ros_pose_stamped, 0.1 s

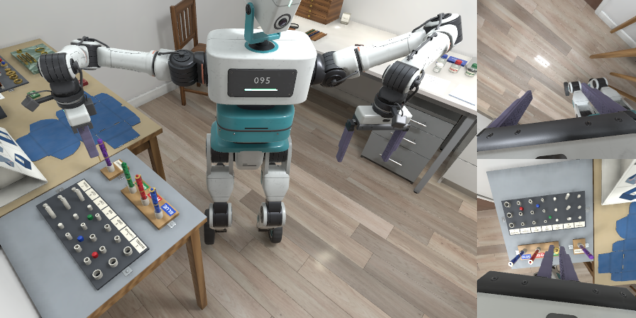R 289 -496 235, 1 -1 -100, -86 -50 0, 15. L 327 295 242, 0 0 -100, 0 -100 0, 128. Base. Camera 919 -120 831, -70 6 -71, 4 100 4
right_pose: {position: {x: 0.2893, y: -0.4963, z: 0.2348}, orientation: {x: 0.867, y: -0.499, z: 0.006, w: 0.003}}
right_gripper: {position: 0.0149}
left_pose: {position: {x: 0.3274, y: 0.2949, z: 0.2416}, orientation: {x: -1.000, y: -0.001, z: 0.000, w: 0.000}}
left_gripper: {position: 0.1280}
base: {forward: 0.0000, left: 0.0000, turn_left: 0.000}

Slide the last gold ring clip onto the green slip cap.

right_pose: {position: {x: 0.2726, y: -0.4526, z: 0.2338}, orientation: {x: 0.867, y: -0.499, z: 0.001, w: -0.003}}
right_gripper: {position: 0.0000}
left_pose: {position: {x: 0.3274, y: 0.2948, z: 0.2416}, orientation: {x: -1.000, y: -0.001, z: 0.000, w: 0.000}}
base: {forward: -0.0002, left: -0.0001, turn_left: 0.000}
